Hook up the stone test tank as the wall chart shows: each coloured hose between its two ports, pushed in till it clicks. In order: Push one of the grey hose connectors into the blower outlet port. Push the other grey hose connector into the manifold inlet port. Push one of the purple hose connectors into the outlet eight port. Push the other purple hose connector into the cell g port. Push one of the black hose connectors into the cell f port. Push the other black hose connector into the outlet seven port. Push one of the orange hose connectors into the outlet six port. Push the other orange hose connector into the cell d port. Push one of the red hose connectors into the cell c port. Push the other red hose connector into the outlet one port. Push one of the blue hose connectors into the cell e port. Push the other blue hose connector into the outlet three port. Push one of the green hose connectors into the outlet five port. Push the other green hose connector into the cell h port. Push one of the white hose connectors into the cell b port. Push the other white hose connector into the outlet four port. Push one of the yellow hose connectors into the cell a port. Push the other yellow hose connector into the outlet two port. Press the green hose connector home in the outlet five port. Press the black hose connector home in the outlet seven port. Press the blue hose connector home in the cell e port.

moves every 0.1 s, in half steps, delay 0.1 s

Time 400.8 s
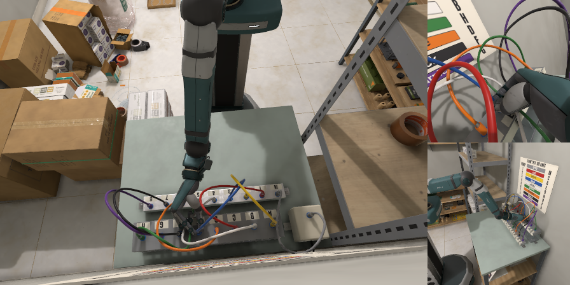C564 R482672265547534418413500450000t515535625i516555626m506543574e490585372

Rt502523492i504479491
Rm500500497
Rm500500497
Rm500500497
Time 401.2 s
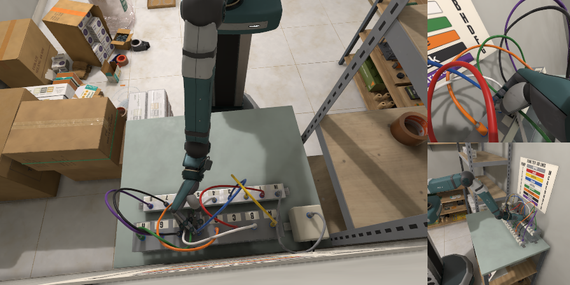C564 R483672265547534419413500450000t515537625i516554626m506543571e490585372

Rm500500497
hold
R500502500m500500497
R500508500
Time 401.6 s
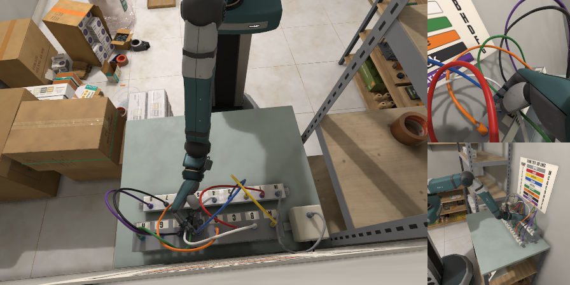C564 R483672265547534419413500450000t515538625i516555626m506544567e490585372

R501512502m500500497
R501516502
R501518502
R501520502m500501498
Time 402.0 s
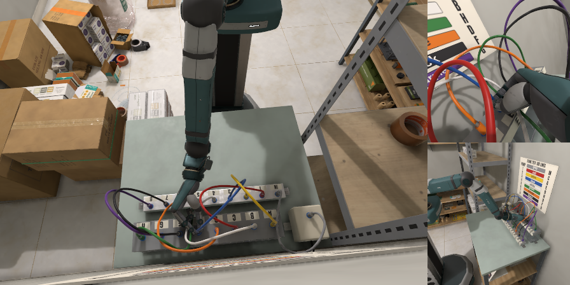C564 R483673265547533418413499450000t516538625i516554626m506544564e490586371

R502520501
hold
hold
R502514499i504479491
R502508499t500513495i503486494m500500502
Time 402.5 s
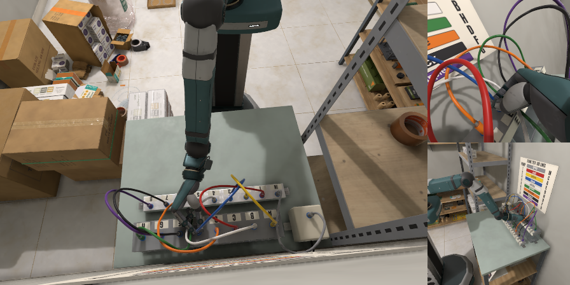C564 R483673265547533418413499450000t517538625i516555626m506545563e490586371

R501504498t499501498i500499498m500499507
R501500498t498494500i499507499m500500507
Rt498492500i498508499m500500507
R500498500t498493500i498507499m500501504
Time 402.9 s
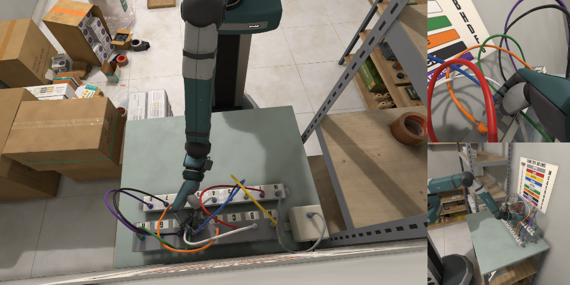C564 R483673265547534419413500450001t516535624i516558625m506544569e490585372

Rt500497500i499506500m500500503
Rm500500503
hold
R498500499m499499503
hold
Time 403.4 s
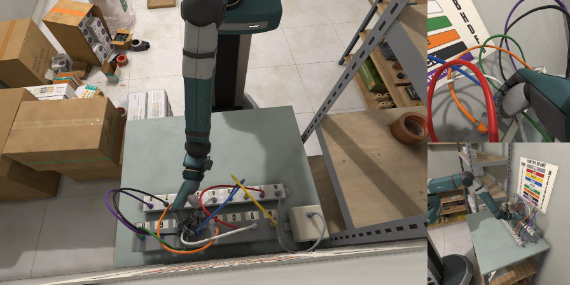C564 R483673265547534419413500450009t515530624i515564625m507544575e490585372

hold
R511496518500498500500m500499500
R527492536500496500500i500500501
R546490543500494500500m500499499
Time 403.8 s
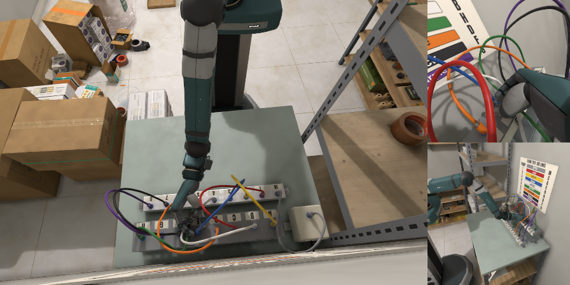C564 R483673266547534419413500450009t515530624i515564625m506543576e490584372

R557490546500492500500
R553490553500492500500i500497500m500500499
R541492563m500500499
R527496571m500500498
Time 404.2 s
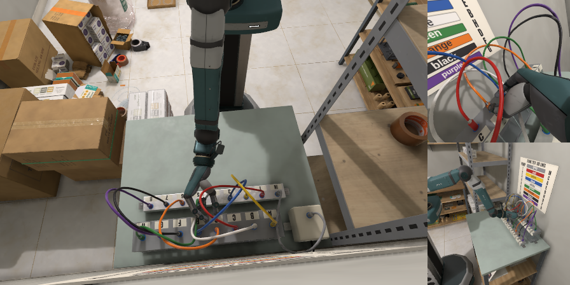C564 R493670276551535421416499446008t515530624i515564626m506543576e494576373

R518498576500498500500i500499499
R512500578m501500499
R510500578
R510500578
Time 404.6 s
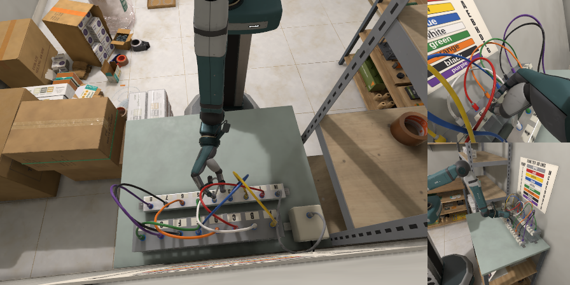C564 R497669293552535422417499445007t515530624i516562625m506543574e496570376

R508500579501500498500m500500499
R502504587508502498500
R496504595512502499500m499500500
R493506598516504497500
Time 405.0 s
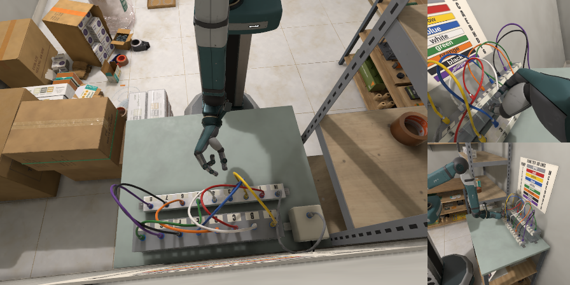C564 R498670313551537423416502445007t515530624i515562625m507543574e495564379

R491506598518504497500
R489508599518504497500
R490508593516504497500
R494504558510502499500
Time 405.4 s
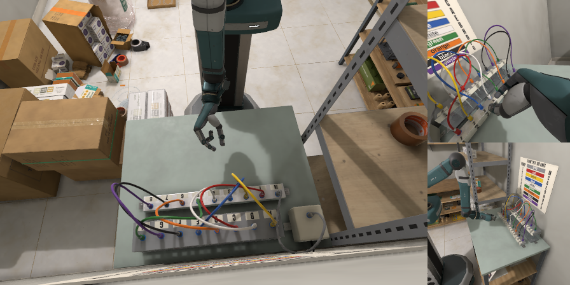C564 R496671334549546426414510449007t515530624i515562625m506543574e493559382

R499502519
R501502502502500499500
hold
R500500500
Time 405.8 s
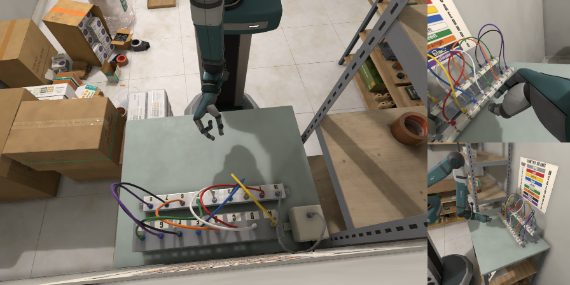C564 R496672339549548427414512450007t515530624i515562625m506543574e493558383

hold
hold
Rt500488500i500513500
Rt500476500i500525500
Rt500477500i500524500
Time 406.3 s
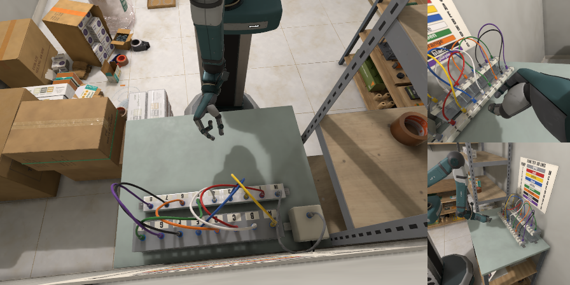C564 R496672339549548427414512450011t515528624i515565625m506543574e493558383

hold
hold
hold
hold
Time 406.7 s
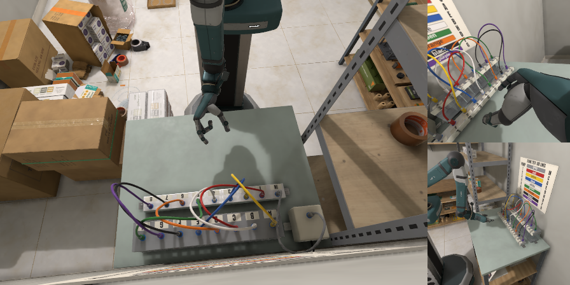C564 R496672339549548427414512450045t515506624i515588625m506543574e493558383

hold
hold
hold
hold
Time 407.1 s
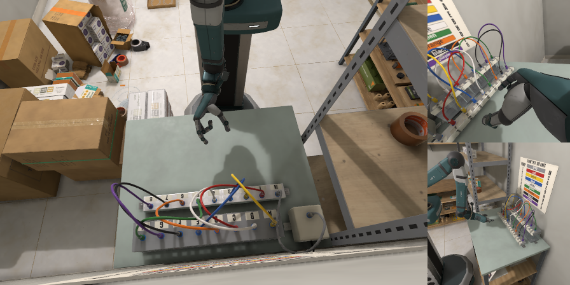C564 R496672339549548427414512450046t515505624i515588625m506543574e493558383

hold
hold
hold
hold
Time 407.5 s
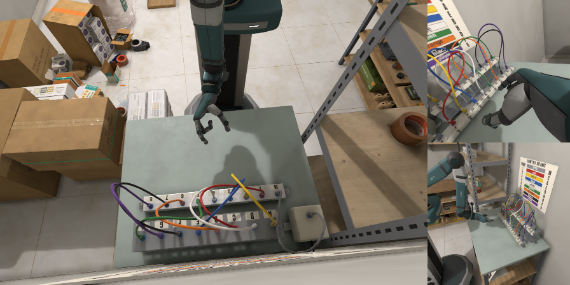C564 R496672339549548427414512450046t515505624i515588625m506543574e493558383

done
